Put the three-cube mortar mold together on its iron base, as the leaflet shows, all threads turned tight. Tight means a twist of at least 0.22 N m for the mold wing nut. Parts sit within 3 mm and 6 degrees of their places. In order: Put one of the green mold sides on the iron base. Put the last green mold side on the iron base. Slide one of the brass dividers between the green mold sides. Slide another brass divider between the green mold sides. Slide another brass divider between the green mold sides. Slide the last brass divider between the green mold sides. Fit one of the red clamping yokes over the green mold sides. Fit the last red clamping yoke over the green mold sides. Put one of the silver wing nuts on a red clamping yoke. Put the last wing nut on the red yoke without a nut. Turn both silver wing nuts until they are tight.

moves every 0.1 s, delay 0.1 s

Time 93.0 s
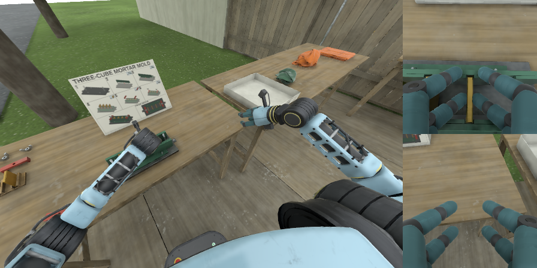C549 R551596361463564567587500549030t519477631i519523632m481523631r481477631e615583266 L437621344459573554580500560018t519518631i519483631m481490629r481511628e417599254

L496479498e505503501
L484470495m500501500r500499500
L468467490501499500500m500498500r500501500
L450474485m500496501r500504501
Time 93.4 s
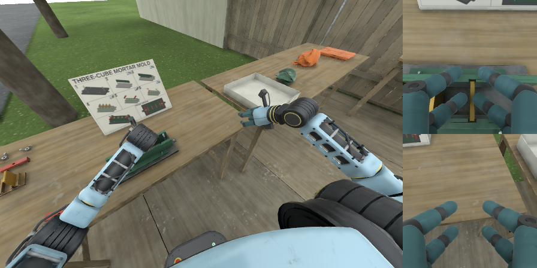C549 R551595361463564567587500549030t519477631i519523632m481523631r481477631e615583266 L434614343459573554580500560018t519518631i519483631m481489629r481511628e416599253

L439484482m500495502r500505502e465496474
L433494480m500495502r500505502e462495467
L430499479500499501500e462494463
L430501479r500502501e465493462
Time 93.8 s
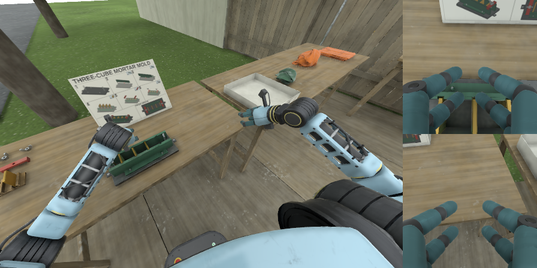C549 R551595361463564567587500549030t519477631i519523632m481523631r481477631e616583266 L415610338459573555580499561018t519518631i519483631m481484631r481516630e405598244

L429502479e467491462
L429502479e470489462
L429502479e472487462
L429501479501499501500e475486464
